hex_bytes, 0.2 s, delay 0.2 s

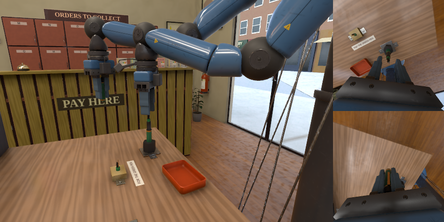R -235 123 686, 0 100 0, 65 0 76, 18. L -61 156 598, 0 100 0, 25 0 97, 36. Base. Camera 309, 0 26 97, 100 1 0

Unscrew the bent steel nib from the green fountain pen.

800800800800800800FFF8008008008008008009D5800800800
